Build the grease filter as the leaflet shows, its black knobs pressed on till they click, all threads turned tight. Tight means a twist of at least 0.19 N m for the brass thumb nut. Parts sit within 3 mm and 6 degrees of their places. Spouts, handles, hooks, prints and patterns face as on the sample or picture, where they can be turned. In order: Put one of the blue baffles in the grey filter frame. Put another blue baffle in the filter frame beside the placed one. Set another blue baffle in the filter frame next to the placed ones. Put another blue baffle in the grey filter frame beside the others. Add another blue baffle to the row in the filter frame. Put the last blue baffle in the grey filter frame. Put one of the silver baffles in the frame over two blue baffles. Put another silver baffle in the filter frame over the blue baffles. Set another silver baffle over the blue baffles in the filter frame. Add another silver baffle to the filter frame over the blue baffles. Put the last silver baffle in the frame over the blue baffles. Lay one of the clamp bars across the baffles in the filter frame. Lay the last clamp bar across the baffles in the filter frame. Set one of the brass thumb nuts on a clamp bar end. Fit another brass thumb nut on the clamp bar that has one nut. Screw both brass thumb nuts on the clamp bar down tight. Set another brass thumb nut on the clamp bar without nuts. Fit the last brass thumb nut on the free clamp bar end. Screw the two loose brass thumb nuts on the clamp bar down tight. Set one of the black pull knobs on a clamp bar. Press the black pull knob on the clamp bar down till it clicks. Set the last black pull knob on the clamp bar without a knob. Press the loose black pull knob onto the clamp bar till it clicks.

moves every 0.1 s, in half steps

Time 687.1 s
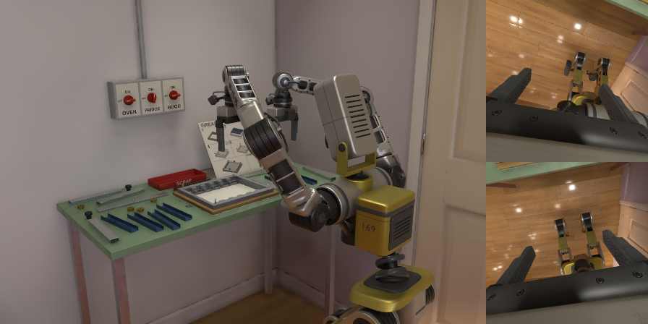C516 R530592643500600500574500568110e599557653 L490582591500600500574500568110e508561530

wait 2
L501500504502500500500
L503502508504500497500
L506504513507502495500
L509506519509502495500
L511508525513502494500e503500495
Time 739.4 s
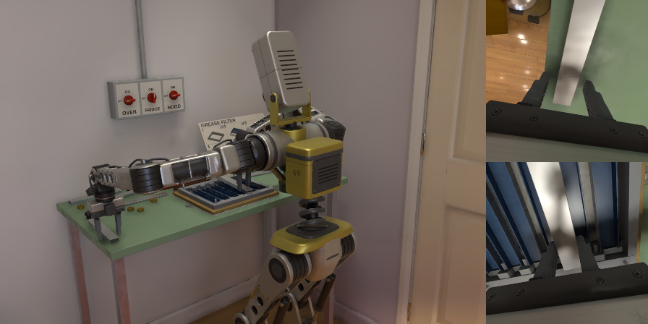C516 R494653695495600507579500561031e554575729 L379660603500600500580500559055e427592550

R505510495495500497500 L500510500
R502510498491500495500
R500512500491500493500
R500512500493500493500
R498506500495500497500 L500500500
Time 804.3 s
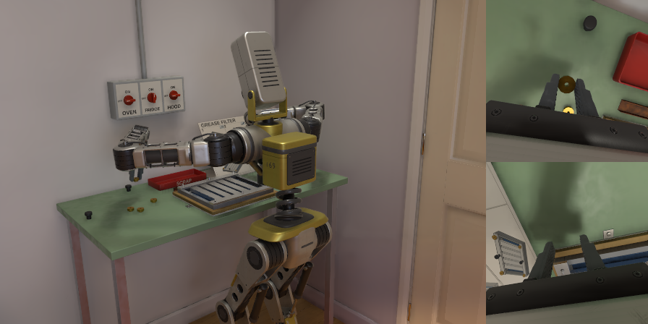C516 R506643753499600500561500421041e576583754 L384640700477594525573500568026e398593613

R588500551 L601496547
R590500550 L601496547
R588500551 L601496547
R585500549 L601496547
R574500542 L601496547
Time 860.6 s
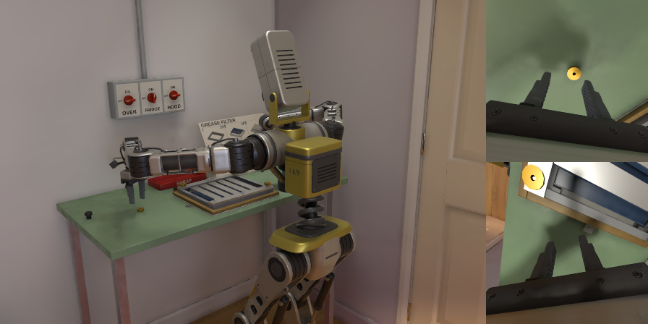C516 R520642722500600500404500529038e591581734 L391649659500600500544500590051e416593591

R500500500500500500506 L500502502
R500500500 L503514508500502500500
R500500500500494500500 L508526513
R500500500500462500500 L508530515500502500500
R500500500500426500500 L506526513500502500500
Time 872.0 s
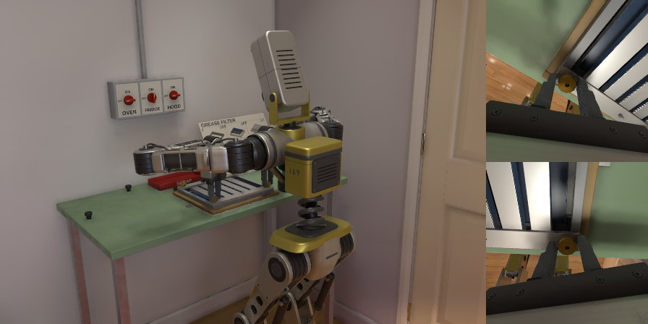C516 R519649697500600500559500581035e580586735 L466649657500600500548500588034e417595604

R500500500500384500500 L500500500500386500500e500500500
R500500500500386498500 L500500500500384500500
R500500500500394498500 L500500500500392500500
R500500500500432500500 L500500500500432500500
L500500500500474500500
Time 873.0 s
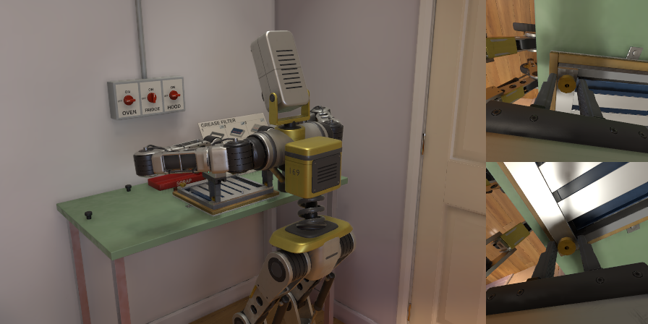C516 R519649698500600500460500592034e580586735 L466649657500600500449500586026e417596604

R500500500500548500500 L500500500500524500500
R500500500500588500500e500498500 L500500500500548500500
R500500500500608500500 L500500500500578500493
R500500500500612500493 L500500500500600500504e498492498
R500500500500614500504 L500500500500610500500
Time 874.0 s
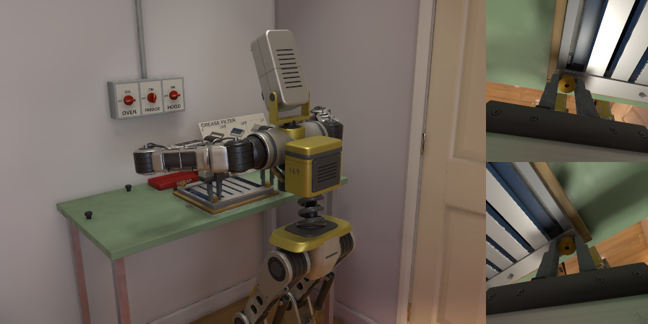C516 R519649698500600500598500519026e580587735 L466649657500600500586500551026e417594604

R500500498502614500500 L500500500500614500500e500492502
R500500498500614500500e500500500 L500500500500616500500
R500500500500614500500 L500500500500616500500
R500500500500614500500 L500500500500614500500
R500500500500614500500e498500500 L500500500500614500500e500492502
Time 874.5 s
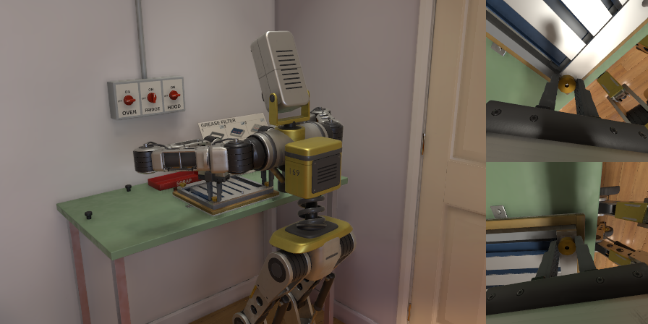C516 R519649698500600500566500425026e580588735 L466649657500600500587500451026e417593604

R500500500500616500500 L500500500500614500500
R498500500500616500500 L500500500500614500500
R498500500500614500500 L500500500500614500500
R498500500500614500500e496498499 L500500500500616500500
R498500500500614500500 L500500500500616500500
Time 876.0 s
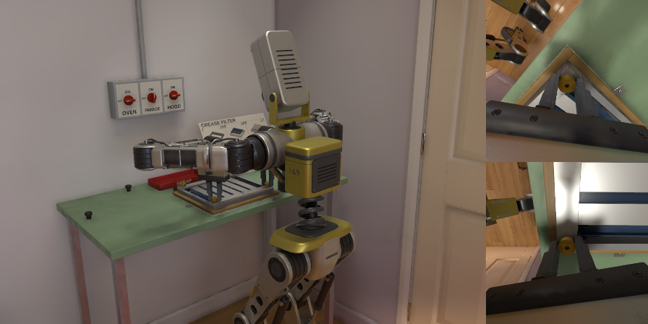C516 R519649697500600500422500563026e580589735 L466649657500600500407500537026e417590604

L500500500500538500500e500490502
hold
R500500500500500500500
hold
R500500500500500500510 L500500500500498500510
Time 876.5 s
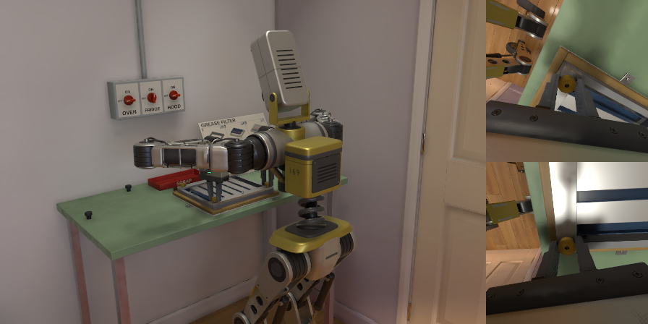C516 R519649697500600500425500566026e580589735 L466649657500600500418500557026e417589604

R500500500500500500509 L500500500500498500509
R500500500500490500500 L500500500500490500500
R500500500500454500500 L500500500500454500500
R500500500500414500500 L500500500500414500500
R500500500500392500500e500494502 L500500500500392500500
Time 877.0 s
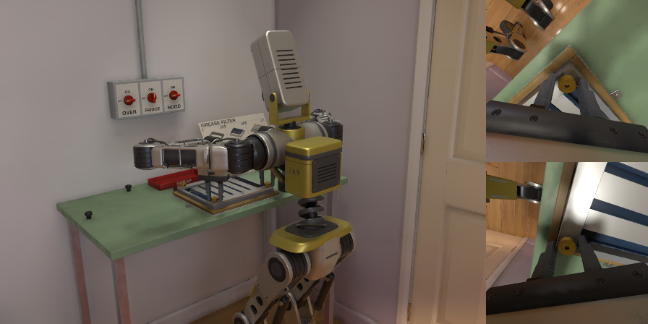C516 R519649697500600500405500530035e580590735 L466650657500600500402500518035e417590604

R500500500500386500500 L500500500500386500500
R500500500500386500500 L500500500500386500500
R500500500500386500500 L500500500500386500500
R500500500500386500500e500492500 L500500500500386500500e500498500
R500500500500386500500 L500500500500386500500
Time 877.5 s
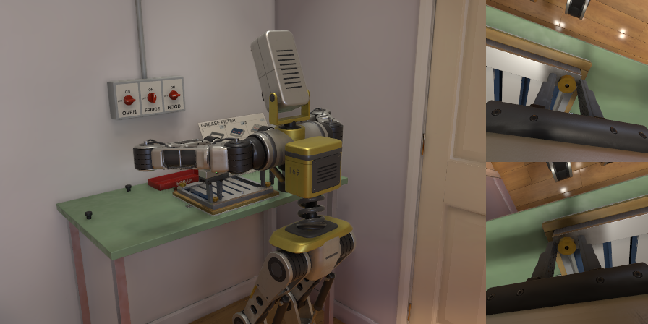C516 R519650697500600500426500433035e580588735 L466650657500600500435500424035e417591604

R500500500500384500500 L500500500500386500500
R500500500500384500500 L500500500500386500500
R500500500500386500500e500498500 L500500500498384500500
R500500500500386500500 L500500500498384500500
R500500500500386500500e500496500 L500500500500386500500e500496500
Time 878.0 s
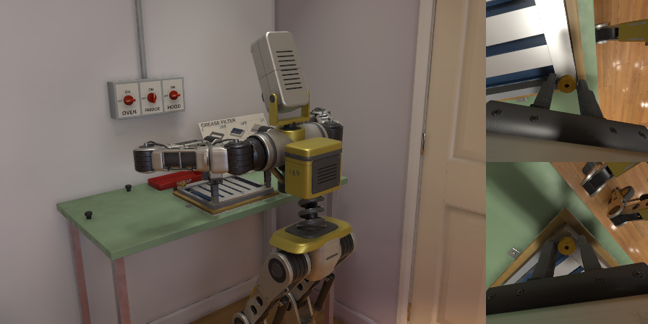C516 R519650697500600500522500402035e580588735 L466650657500600500533500406035e417593604

R500500500498386500500 L500500500500386500500
R500500500498386500500 L500500500500386500500
R500500502500386500500e500492500 L500500500500386500500
R500500502500386500500 L500500500500386500500
R500500500500384500500 L500500500500386500500
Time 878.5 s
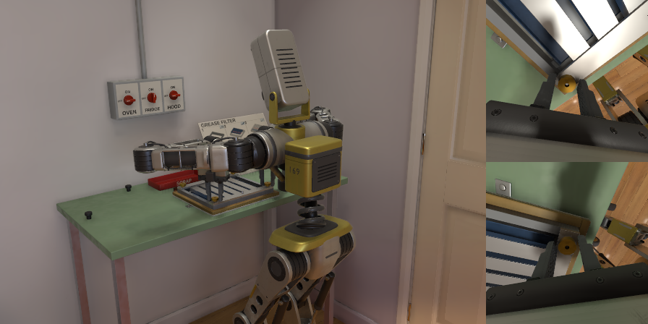C516 R519650698500600500595500469035e580587735 L466650657500600500598500481035e417592604

R500502500500386500500 L500500500500386500500
R500500500500386500500 L500500500500384500500
R500500500500386500500 L500500500500384500500e500504500
R500500500500386500500e498492498 L500500500500386500500
R500500500500386500500 L500500500500386500500e500502500
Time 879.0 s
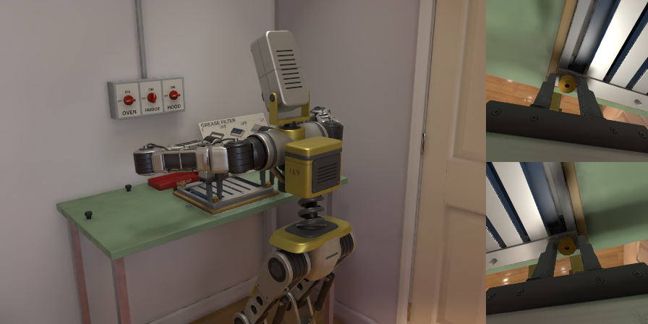C516 R519650698500600500574500567035e580587735 L466650657500600500565500576035e417595604

R500498500500384500500 L500500500500386500500
R500498500500384500500 L500500500500386500500
R500502500500386500500 L502500500500386500500e500500502
R500500500500386500500 L500500500500386500500
R500500500500394500485 L500500500500394500485
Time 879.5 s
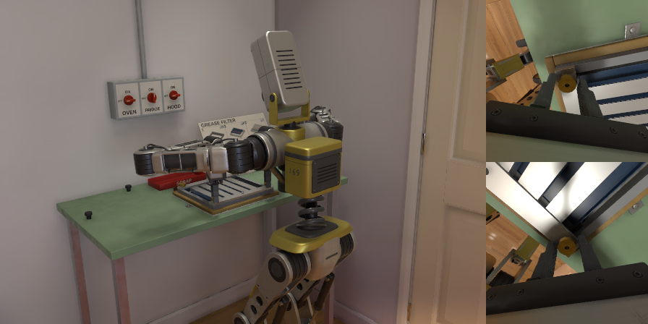C516 R519649698500600500480500598030e580586735 L466649657500600500468500595030e417595604

R500500500500434500500 L500500500500432500500
R500500500500484498500 L500500500500484500500
R500500500500542498500 L500500500500542500500
R500500500500588500493e500496500 L500500500500588500493
R500500500500610500504 L500500500500610500504
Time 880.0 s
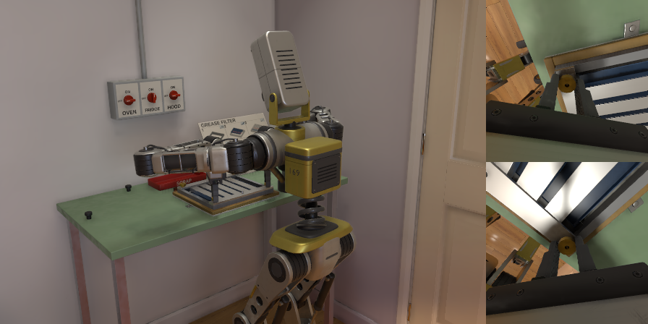C516 R519649698500600500503500600026e580586735 L466649657500600500490500600026e417596604

R500500500500612500500 L500500500500614500500e498488498
R500500500500614500500 L500500500500614500500
R500500500500614500500 L500500500500614500500
R500500500500614500500 L500500500500614500500
R500500500500614500500e500498500 L500500500500614500500
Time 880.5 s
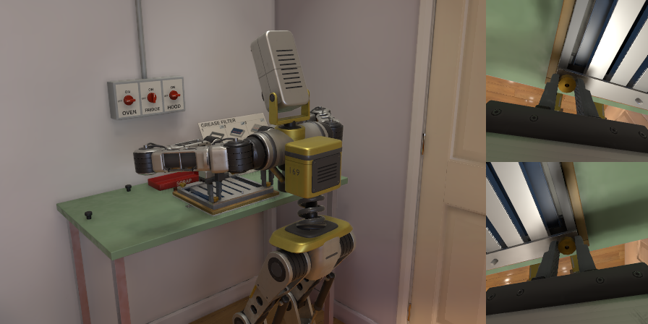C516 R519649698500600500587500549026e580587735 L466650657500600500581500559026e417594604

R500500500500616500500 L500500500500614500500
R500500500500616500500 L500500500500614500500
R500500500500614500500 L500500500500614500500
R500500500500614500500e498500500 L500500500500616500500e498490500
R500500500500614498500 L500500500500616500500
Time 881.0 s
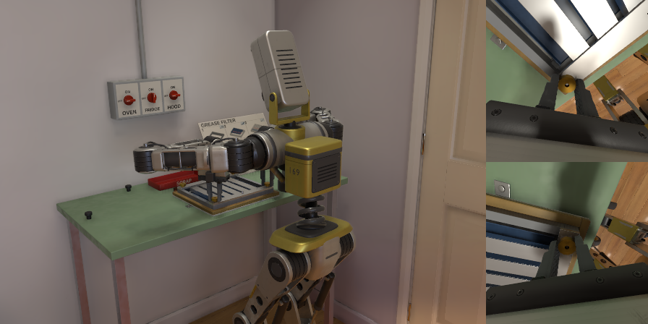C516 R519650698500600500586500449026e580587735 L466650657500600500591500459026e417593604

R500500500500614498500 L500500500500614500500
R500500500500614498500 L500500500500614500500
R500500500500616498500e498498500 L500500500500614500500
R500500500500616498500 L500500500500614500500
R500500500500614500500 L500500500500616500500
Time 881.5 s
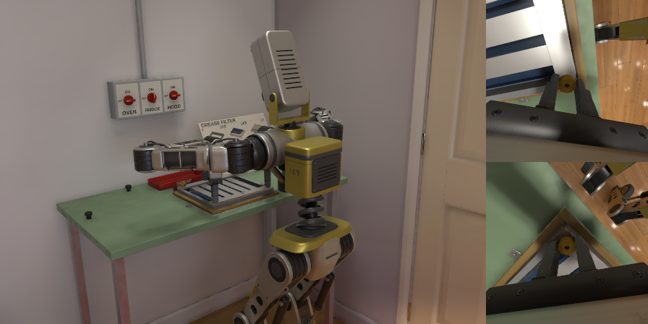C516 R519650698500600500499500400026e580588735 L466650657500600500511500401026e417592604

R500500500500614500500 L500500500500616500500e500488502
R500500500500614500500 L500500500500614500500
R500500500500614500500e500498500 L500500500500614500500
R500500500500614500500 L500500500500614500500
R500500500500616500500 L500500500500614500500
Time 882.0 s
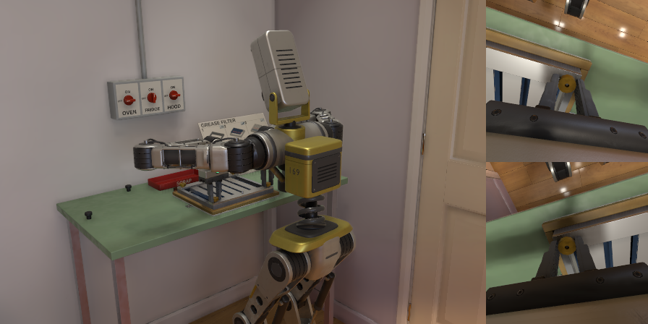C516 R519650698500600500419500442026e580588735 L466650657500600500426500433026e417590604

R500500500500616500500 L500500500500614500500
R500500500500614500500e498500500 L500500500500616500500
R500500500500614500500 L500500500500616500500
R500500500500614500500 L500500500500614500500
R500500500500606500500 L500500500500606500500
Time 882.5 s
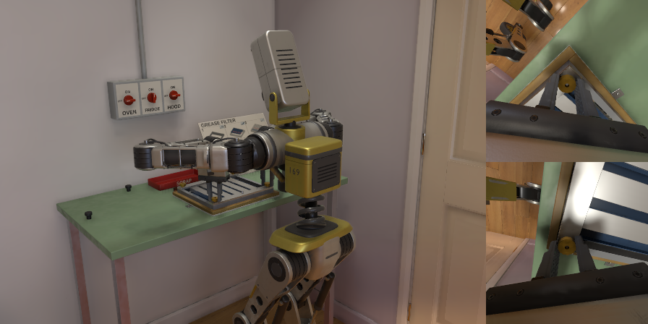C516 R519650698500600500409500541026e580590735 L466650657500600500405500530026e417590604

R500500500500568500500 L500500500500568500500
R500500500500526500500 L500500500500526500500
hold
hold
R500500500500500500510 L500500500500498500510
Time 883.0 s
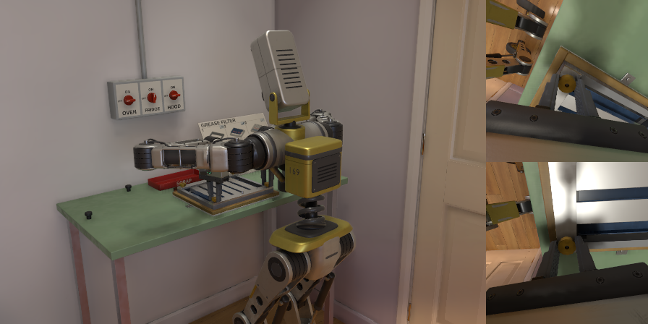C516 R519650698500600500426500567029e580590735 L466650657500600500418500557026e417590604

R500500500500490500509 L500500500500490500509e498492498
R500500500500452500500e498492500 L500500500500454500500
R500500500500414500500 L500500500500414500500
R500500500500392500500 L500500500500392500500
R500502500500386500500 L500500500500386500500
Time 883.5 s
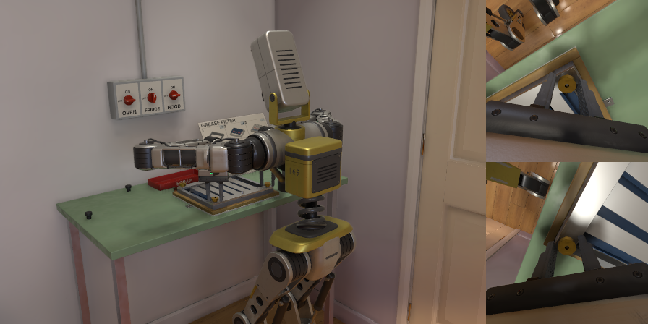C516 R519650698500600500400500509035e580589735 L466650657500600500400500498035e417590604

R500500500500386500500e498496502 L500500500500386500500
R500500500500386500500 L500500498500386500500
R500500500500386500500 L500500500500384500500e500500500
R500500500500386500500 L500500500500384500500
R500500500500386500500 L500500500500386500500
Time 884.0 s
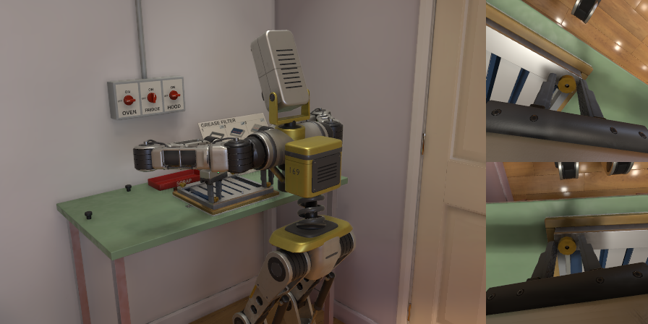C516 R519650698500600500433500425035e580589735 L466650657500600500443500418035e417591604

R500500500500384500500e498494498 L500500500500386500500
R500500500500384500500 L500500500500386500500e500500500
R500500500500386500500 L500500500498386500500
R500500500500386500500 L500500500498386500500
R500500500500386500500 L500500500500386500500
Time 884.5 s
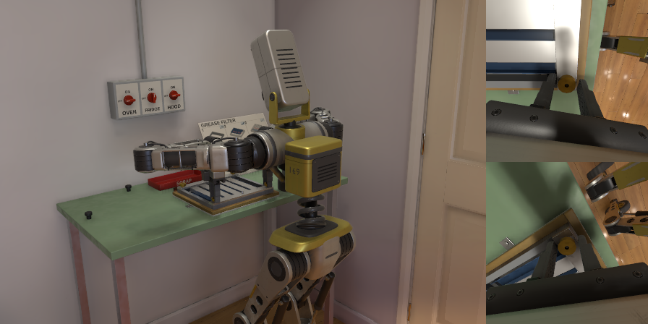C516 R519650698500600500541500409035e580588735 L466650657500600500552500414035e417592604

R500498500500386500500 L500500500500386500500e500500500
R500500500500386500500e500492500 L500500500500384500500
R500500500498386500500 L500500500500384500500
R500500500500386500500 L500500500500386500500
R500500500500386500500 L500500500500386500500
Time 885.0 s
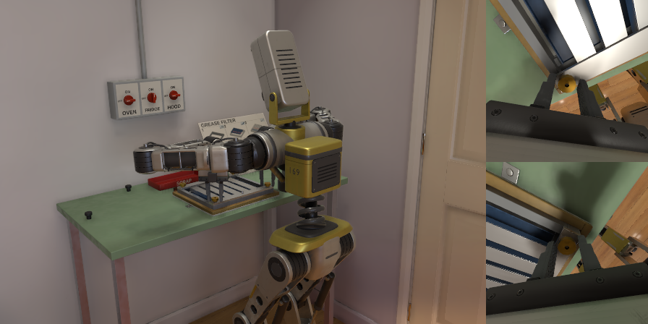C516 R519650698500600500598500479035e580587735 L466650657500600500600500492035e417593604

R500500500500384500500 L500498500500386500500
R500500500500384500500e498494500 L500500500500386500500e500500502
R500500500500386500500 L500500500500386500500
R500500500500386500500 L500500500500386500500
R500500500500386500500 L500500500500386500500
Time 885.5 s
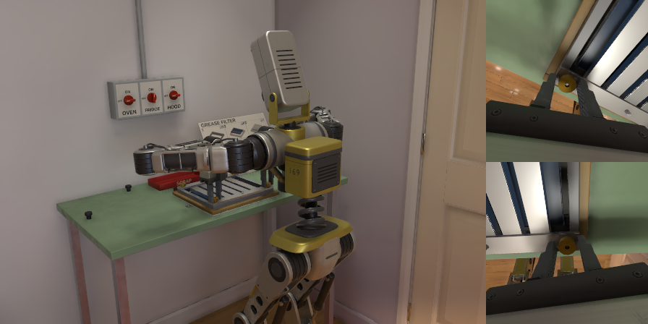C516 R519650697500600500559500581035e580587735 L466650657500600500549500587035e417594604

R500500500500386500500e500492500 L500500500500384500500
R500500500500386500500 L500500500500384500500
R500500500500386500500 L500500500500386500500e500502500
R500500500500394500485 L500500500500394500485
R500500500500432500500 L500500500500434500500
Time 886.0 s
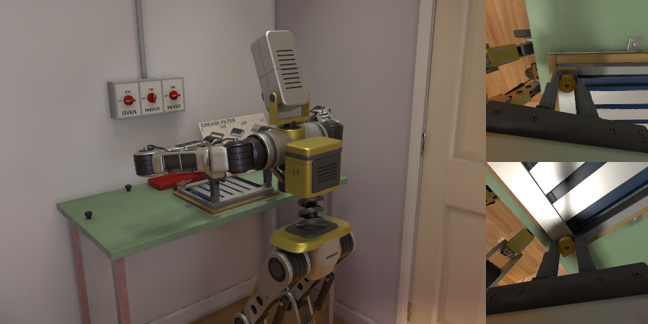C516 R519650697500600500465500594025e580586735 L466650657500600500454500589025e417596604

R500500500500482500500 L500500500500484500500
R500500500500542500500 L500502500500542500500
R500500500500588500494 L500502500500586500494
R500500500500610500500e498498500 L500502500500608500500e498488500
R500500500500614500500 L500502500500616500500
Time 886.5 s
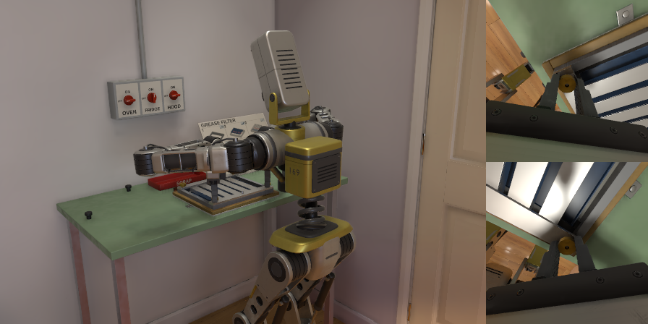C516 R519650697500600500523500597025e580586735 L466650657500600500510500599025e417595604

R500500500500614500500 L500502500500616500500
R500500500500614498500 L500502500500614500500
R500500500500614498500e498500500 L500502500500614500500
R500500500500614500500 L500502500500614500500e500496500
R500500500502614500500 L500502500500614500500
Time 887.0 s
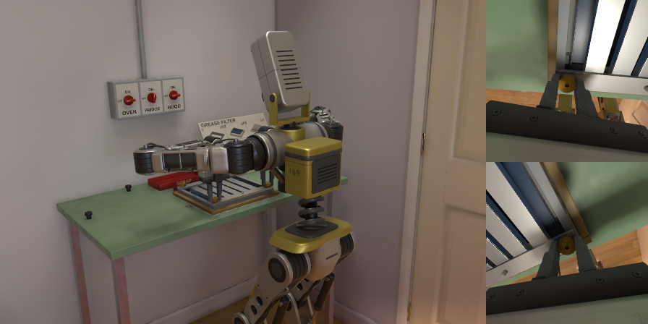C516 R519650697500600500592500539025e580586735 L466650657500600500586500550025e417594604

R500500500500616498500 L500502500500616500500
R500500500500616500500 L500502500500616500500
R500500500500614500500 L500502500500614500500e500490502
R500500500500614500500e500500500 L500502500500614500500
R500500500500614500500 L500502500500614500500
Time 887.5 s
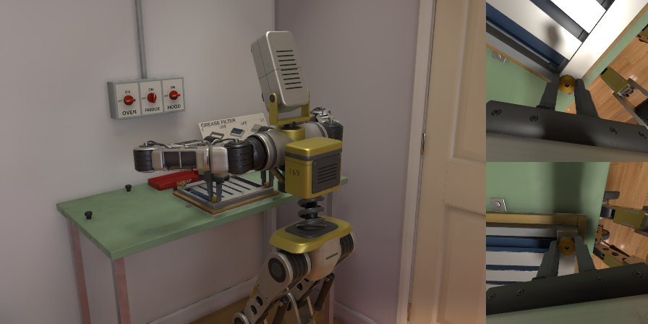C516 R519650697500600500580500440025e580588735 L466650657500600500587500450025e417592604

R500500500500614500500 L500502500500614500500
R500500500500614500500 L500502500500614500500
R500500500500616500500e500500500 L500502500500616500500
R500500500500616500500 L500502500500616500500
R500500500500614500500 L500502500500614500500
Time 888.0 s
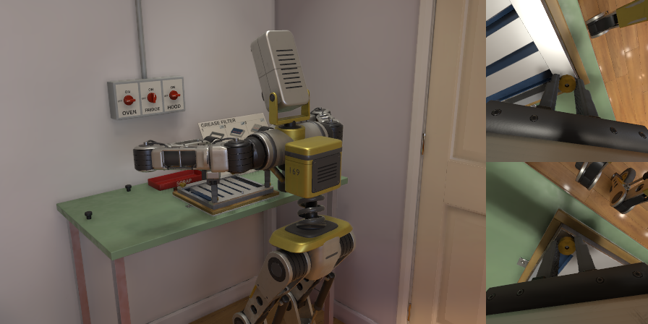C516 R519650697500600500488500401025e580588735 L466650657500600500500500400025e417592604

R500500500500614500500 L500502500500614500500
R500500500500614500500e500498500 L500502500500614500500e500492502
R500500500500614500500 L500502500500614500500
R500500500500614500500 L500502500500614500500
R500500500500616500500 L500502500500616500500
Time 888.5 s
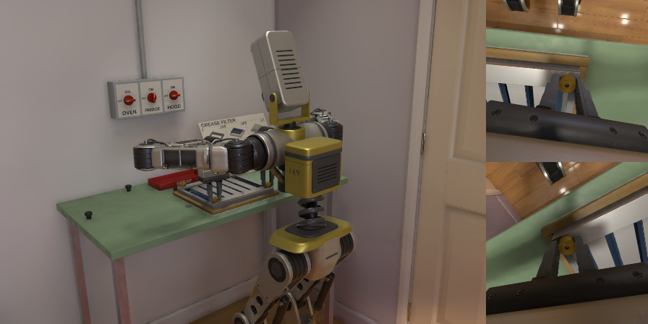C516 R519650697500600500405500470025e580589735 L466650657500600500409500459025e417591604

R500500500500616500500e500500500 L500502500500616500500
R500500500500614500500 L500502500500614500500
R500500500500614500500 L500502500500614500500
R500500500500606500500 L500502500500606500500
R500500500500568500500 L500502500500568500500e500494502
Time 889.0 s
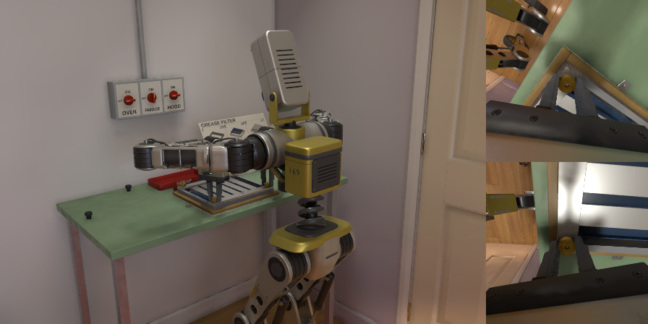C516 R519650697500600500422500563025e580590735 L466650657500600500415500553025e417590604

R500500500500526500500 L500500500500526500500
hold
hold
R500500500500498500510 L500500500500498500510
R500500500500492500500e498490500 L500500500500494500500
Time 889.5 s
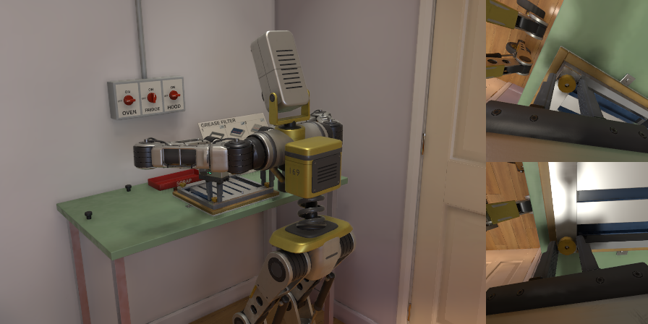C516 R519650697500600500425500566035e580591735 L466650657500600500418500557035e417589604

R500500500500456500500 L500500500500470500500
R500500500500418500500 L500500500500440500500
R500500500500396500500 L500500500500412500500
R500500500500390500500 L500500500500396500500
R500500500500386500500e498494500 L500500500500388500500e500500500
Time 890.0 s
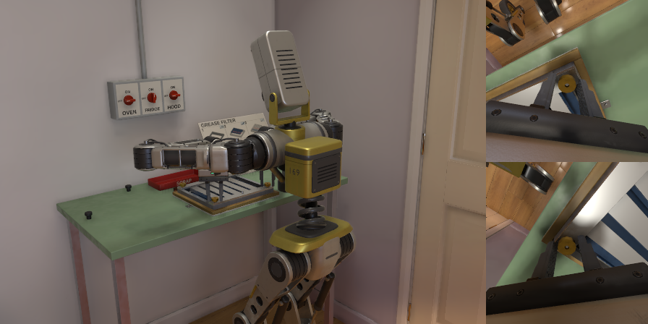C516 R519650697500600500400500502035e580590735 L466650657500600500400500501035e417591604

R500500500500386500500 L500500500500386500500
R500500500500386500500 L500500500500386500500
R500500500500386500500 L500500500500386500500
R500500500500384500500e500496500 L500502500500384500500
R500500500500384500500 L500500500500384500500
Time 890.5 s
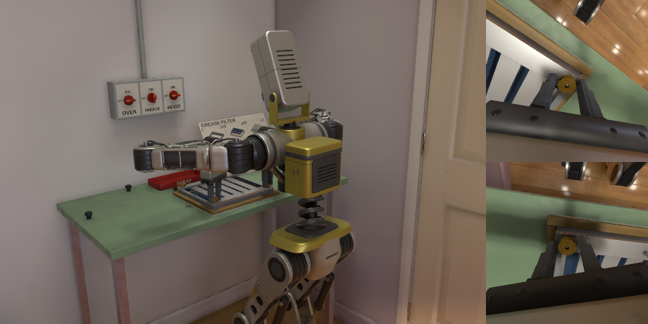C516 R519650697500600500448500415035e580589735 L466650657500600500449500414035e417592604

R500500500500386500500 L500500500500386500500e503498504
R500500500500386500500 L500500500498386500500
R500500500500386500500e496492499 L500500500498386500500
R500500500500386500500 L500500500500386500500
R500500500498386500500 L500500500500386500500
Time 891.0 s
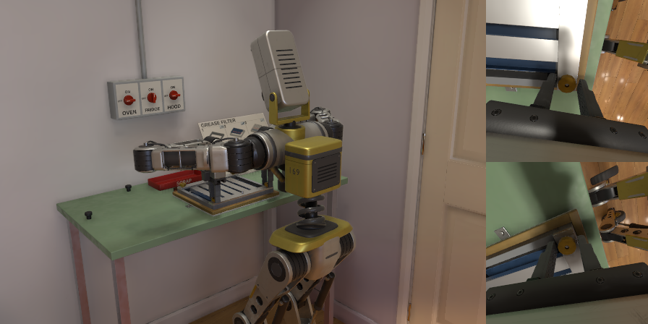C516 R519650697500600500557500418035e580587735 L466650657500600500557500418035e417592604

R500500500498386498500 L500500500500386500500
R500500500500388500500 L500500500500384500500e500498500
R500500500500398500500 L500500500500388500500
R500500500500438500500 L500500500500402500500
R500500500500478500485e500494500 L500500500500422500485
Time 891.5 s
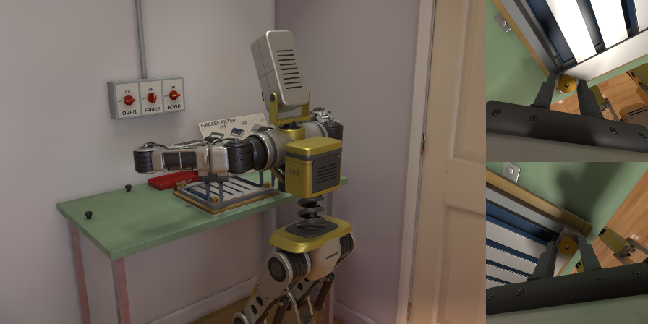C516 R519650697500600500598500482034e580588735 L466650657500600500600500500035e417593604

L500500500500454500500
R500500500500508500500 L500500500500490500500
R500500500500544500500 L500500500500528500500
R500500500500582500493 L500500500500560500493
R500500500500604500504 L500500500500586500504
